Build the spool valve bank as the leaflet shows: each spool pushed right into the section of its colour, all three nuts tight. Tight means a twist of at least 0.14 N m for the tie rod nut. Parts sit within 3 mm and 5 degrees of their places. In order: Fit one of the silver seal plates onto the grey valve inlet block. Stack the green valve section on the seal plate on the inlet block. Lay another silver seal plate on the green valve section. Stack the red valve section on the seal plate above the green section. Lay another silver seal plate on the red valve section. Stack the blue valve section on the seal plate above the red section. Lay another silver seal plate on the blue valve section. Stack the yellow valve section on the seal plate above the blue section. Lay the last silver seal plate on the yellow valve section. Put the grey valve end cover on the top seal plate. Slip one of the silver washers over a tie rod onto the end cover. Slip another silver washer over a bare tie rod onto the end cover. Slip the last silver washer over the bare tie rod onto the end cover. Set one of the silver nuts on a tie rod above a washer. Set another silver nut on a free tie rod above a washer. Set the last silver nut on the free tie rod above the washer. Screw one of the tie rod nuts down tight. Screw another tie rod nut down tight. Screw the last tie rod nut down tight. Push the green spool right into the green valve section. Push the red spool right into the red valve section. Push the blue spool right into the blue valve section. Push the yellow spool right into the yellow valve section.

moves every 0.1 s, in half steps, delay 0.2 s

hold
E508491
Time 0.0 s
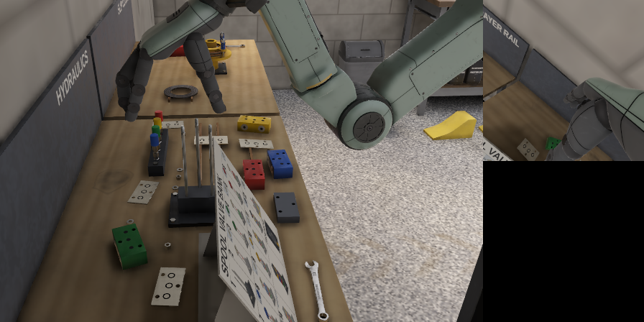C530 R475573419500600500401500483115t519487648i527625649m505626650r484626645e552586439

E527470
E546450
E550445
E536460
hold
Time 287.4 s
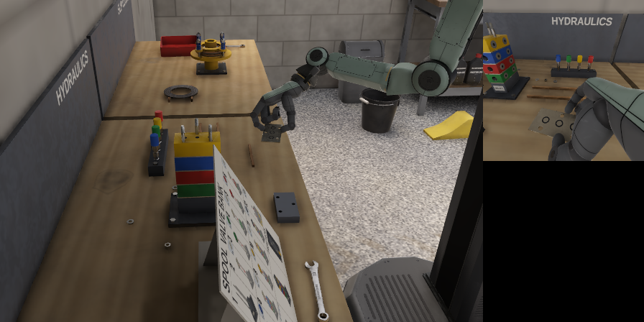C530 R524657569489583445402500519029t522523633i521589634m508554575r486552567e632608554

R470436429498532503500
R468440431497532501500
R466442434499530502500
R464446435498528503500
R462448434496528502500
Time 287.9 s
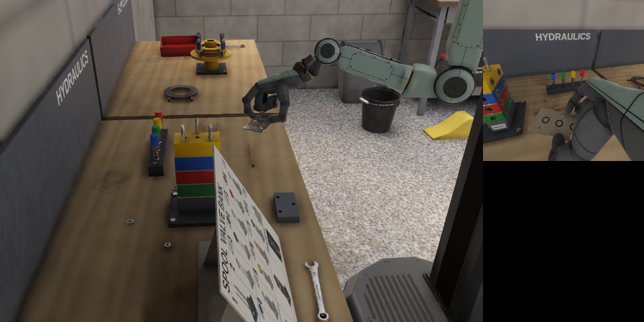C530 R516641551473583451411498545029t522523633i521589634m508554575r486552567e642609547

R459448435497530501500
R456446433499532502500
R453446426499534502500
R447448423497538501500
R442450420497540501500
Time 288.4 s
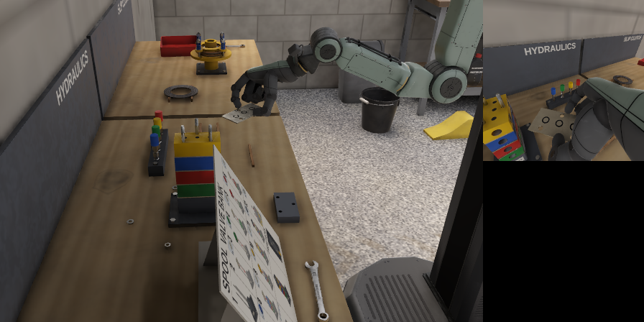C530 R503624531457582462430496571029t522523633i521589634m508554575r486552567e634609545

R440454421497540501500
R439464425497540501500
R441472431497540501500
R448482442497538501500
R455494453499536502500
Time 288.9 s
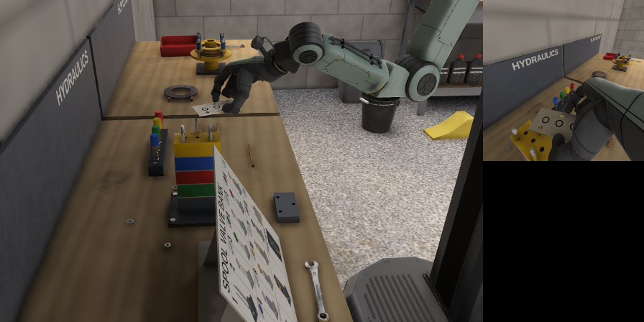C530 R486613510444580479463498593029t522523633i521589634m508554575r486552567e609602530

R466504464499532502500
R480516479499524502500
R491522492499514502500
hold
R502502501498500499500
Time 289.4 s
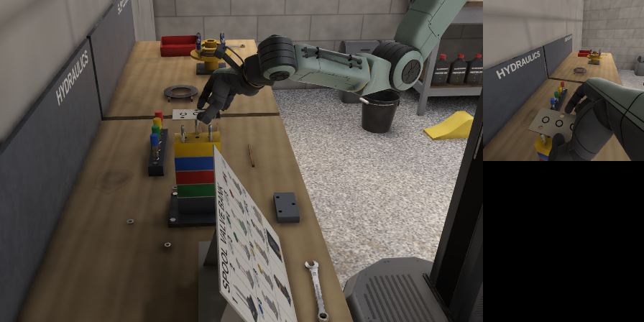C530 R476614500439579496491498600029t522523633i521589634m508554575r486552567e591588515

hold
hold
R500500500
R500504500502500501500
R502508501
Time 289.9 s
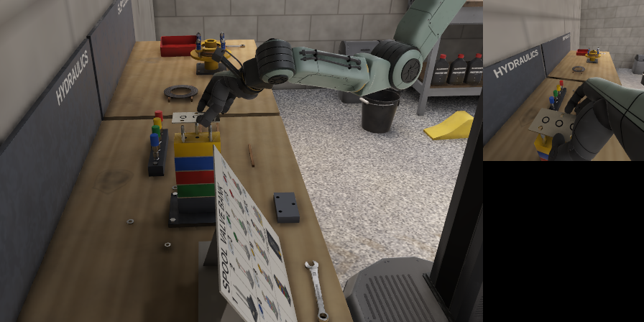C530 R476615500440580496492499600029t522523633i521589634m508554575r486552567e590588514

R502508501
R500506500
R500506500
R500506500
R502508501
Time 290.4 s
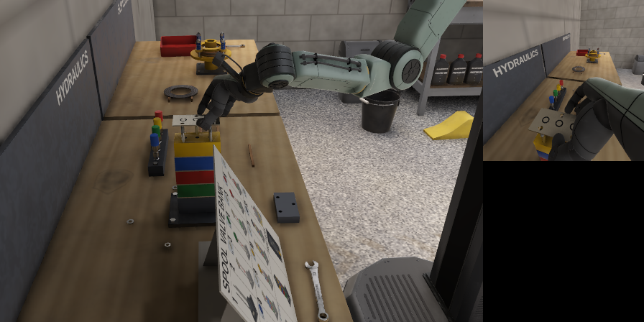C530 R476617500439579497492498600029t522523633i521589634m508554575r486552567e590588514

R502508501
R500508500
R500508500
R500508500
R502510501
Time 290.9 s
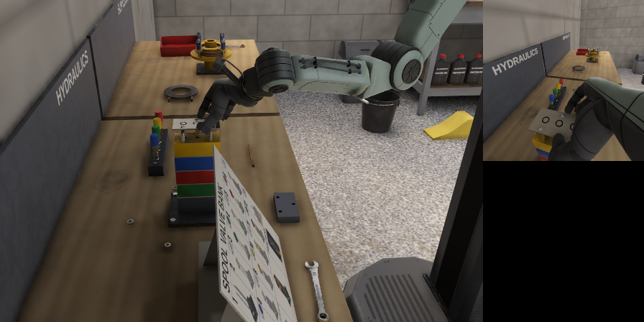C530 R476619500439579497492498600029t522523633i521589634m508554575r486552567e591588514

R502508501
R500506500
R500504500
R500504500
R500504500
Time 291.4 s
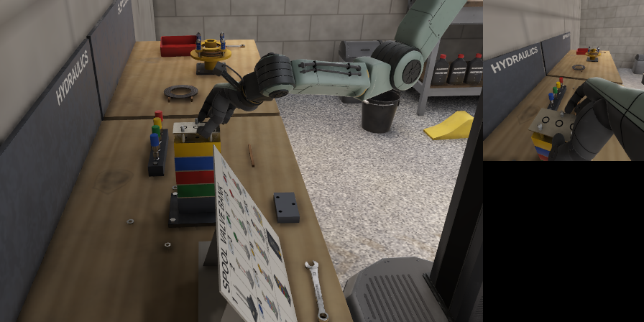C530 R476622500439579497492498600029t522523633i521589634m508554575r486552567e591588515

R500504500
hold
Rt500525491
hold
R502498501
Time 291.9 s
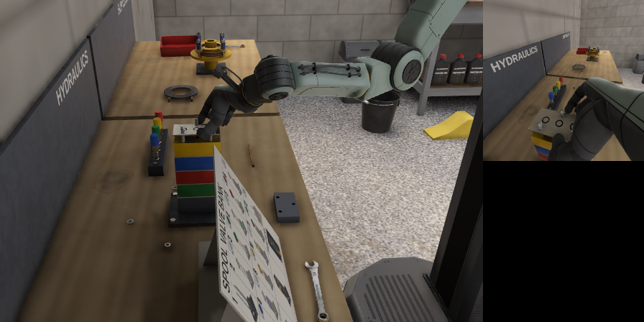C530 R476623500439579497492498600029t522523633i521589634m508554575r486552567e591588515

hold
hold
R500504500
R500512500
R502514501
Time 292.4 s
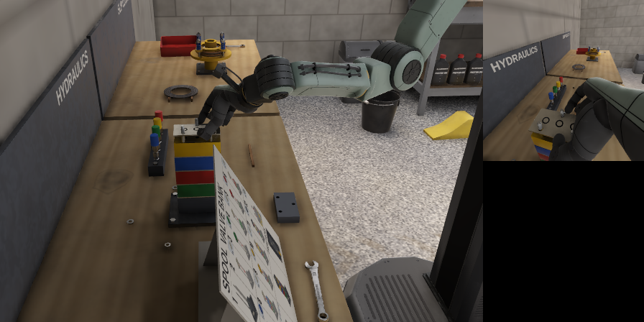C530 R476623500439579497492498600029t521523633i521589634m508554575r486552567e591588515

R502514501
R500512500
R500510500
hold
R502500501
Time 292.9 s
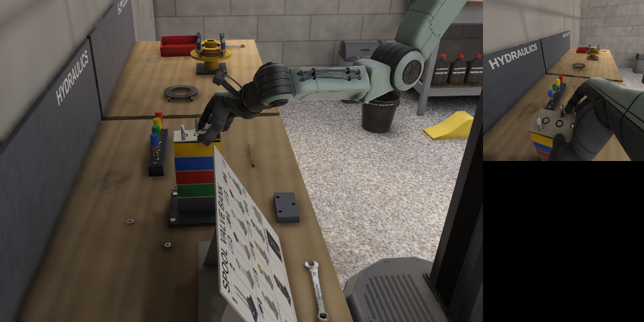C530 R476627500439579497492498600029t521523633i521589634m508554575r486552567e591588515

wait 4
R502498501
hold
hold
Rt501513496i502488496
Rt499500500i500499500
Rt500499501i500501501
Rt499499502i500501502
Rt498499503i499502503
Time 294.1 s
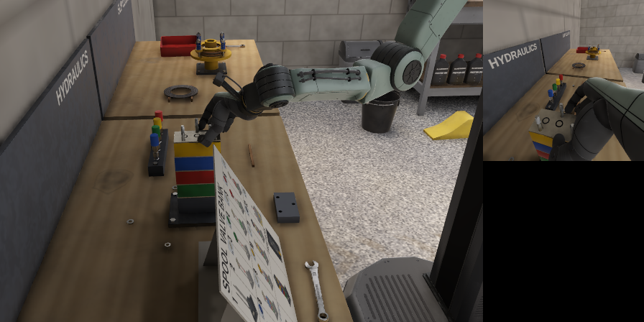C530 R476627500439579497492498600029t521523633i521589635m508554575r486552567e591589515

Rt499496506i499505507m500499505r500498504
Rt499496505i499505505m500499507r500497507
Rt499497503m500501508r500497509
Rt499498501i499502500m500500507r500499507
Rt500498501m500500506r500500505
R506492501i500501500m500499505r500500503
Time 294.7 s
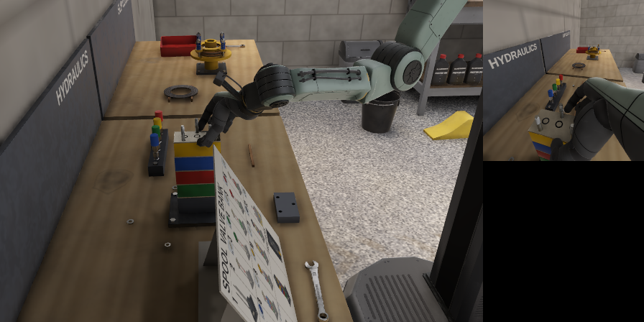C530 R476627500439579497492498600037t519518640i520595642m508553582r487549574e591589515

R518476501
R534466501503498499500t500499500
R548462505506492497500
R558464515507486495500
R567466532509484496500
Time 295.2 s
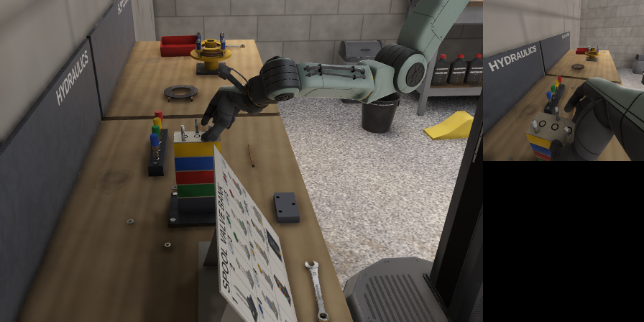C530 R480622501439579497492498600039t519516641i520596642m508552589r487549579e595591516

R562472541511484497500
R546478541508486498500
R527486529505490499500
R511494513
hold
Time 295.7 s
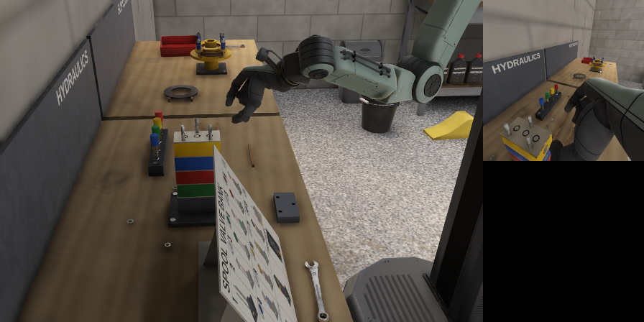C530 R495614508442582495479491597040t519516641i520596642m508552589r487548579e609601525

hold
hold
hold
hold
Rt501498502i500504503m500500504
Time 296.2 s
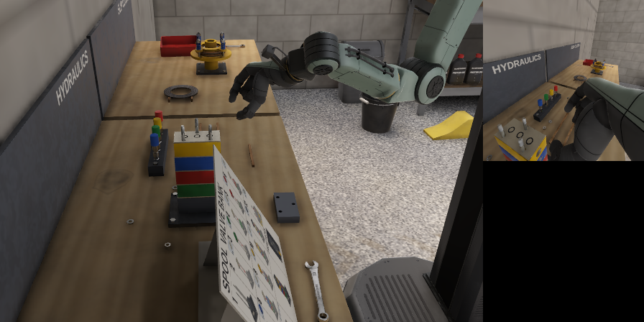C530 R498613510443582495476489596040t519516641i520596642m508552589r487549579e611602526

Rt502491505i503513507m499505523
Rt498481507i505517508m498523547
Rt496478505i509521504m499557552
Rt497483501i507512501m501560533
Rt502491499i505506499m502539511
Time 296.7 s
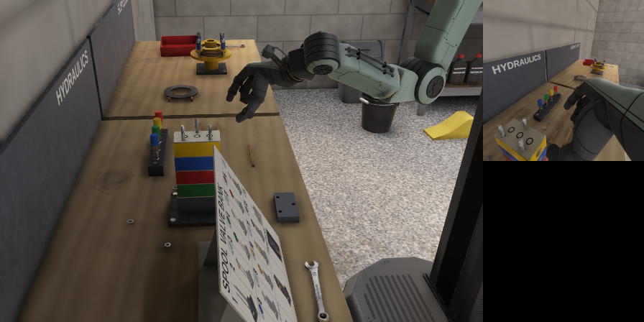C530 R498613510443582495476489596059t520505646i522610649m507557616r487549579e611602526

Rt503496499i503503499m502523501
hold
hold
R500502500t500499500i500501500
R500512500e498512499
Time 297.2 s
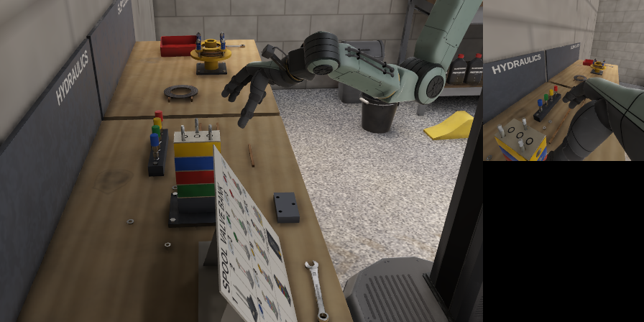C530 R498613510443582495476489596115t520488647i531625649m508623650r487549579e611602526

R500526500e498526499
R500540500e500538500
R500550500e502542501
R500548500e502542501
R500544500e500540500
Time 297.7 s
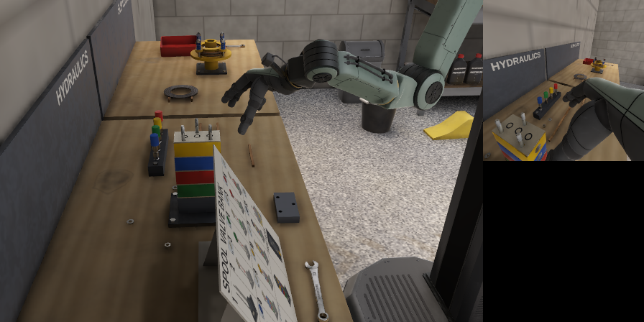C530 R498619510443582495476489596115t520487647i531626649m508625650r487549579e611607526

R500540500e500540500
R500538500e498540499
R500538500e498540499
R500540500e498540499
R500540500e498540499
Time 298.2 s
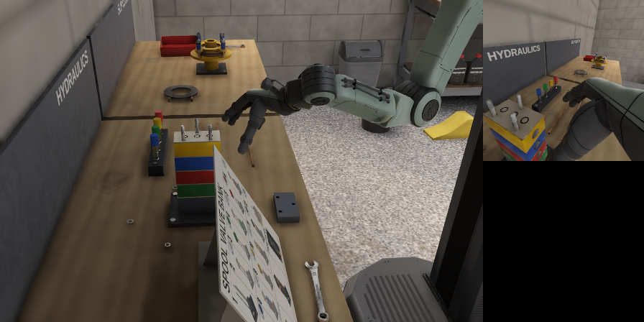C530 R498631510443582495476489596115t520487647i531626649m508625650r487549579e611618526

R500534500e498540499
R500524500e497536498
hold
hold
hold
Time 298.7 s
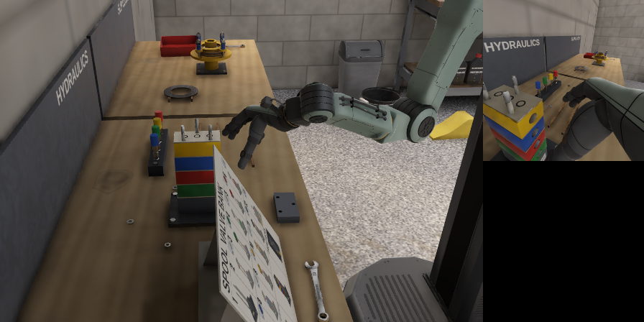C530 R498641510443582495476489596115t520487647i531626649m508625650r487549579e611629526

R502502501
hold
R500502500501498498500t500502501i500495501m500498500
R505504499501490494500t500505501i500492501m500495500
R513508498502478489500t500508501i500490500m500492500
